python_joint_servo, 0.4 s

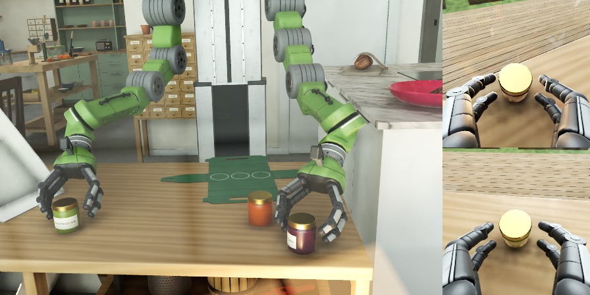R joints 16 0 55 35 39 -53 70, 718 -306 40, 76 9 -64, 12 -99 0, 75, tips 18 -46 147, 18 46 147, -18 46 147, -18 -46 147. L joints 10 40 6 41 55 -60 51, 798 200 39, 66 -38 -64, -50 -87 1, 72, tips 18 46 147, 18 -42 146, -18 -42 146, -18 42 146. Torso joints 689. Base. Camera 1538 125 419, -95 -10 -28, -9 99 -4
right.servo_j([0.288, -0.003, 0.965, 0.609, 0.684, -0.919, 1.225])
right.gripper.move(0.075)
right.move_thumb(0.018, -0.046, 0.147)
right.move_index(0.018, 0.046, 0.147)
right.move_middle(-0.018, 0.046, 0.147)
right.move_ring(-0.018, -0.046, 0.147)
left.servo_j([0.178, 0.698, 0.103, 0.716, 0.968, -1.054, 0.897])
left.gripper.move(0.072)
left.move_thumb(0.018, 0.046, 0.147)
left.move_index(0.018, -0.042, 0.146)
left.move_middle(-0.018, -0.042, 0.146)
left.move_ring(-0.018, 0.042, 0.146)
torso.move(0.689)
base.move(0.000, 0.000, 0.000)

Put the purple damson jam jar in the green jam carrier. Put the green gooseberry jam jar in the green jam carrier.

right.servo_j([0.276, 0.069, 0.899, 0.565, 0.675, -0.868, 1.201])
right.gripper.move(0.066)
right.move_thumb(0.018, -0.042, 0.147)
right.move_index(0.018, 0.039, 0.147)
right.move_middle(-0.018, 0.039, 0.147)
right.move_ring(-0.018, -0.039, 0.147)
left.servo_j([0.165, 0.789, 0.032, 0.616, 0.975, -0.966, 0.819])
left.gripper.move(0.059)
left.move_thumb(0.018, 0.039, 0.147)
left.move_index(0.018, -0.035, 0.146)
left.move_middle(-0.018, -0.035, 0.146)
left.move_ring(-0.018, 0.035, 0.146)
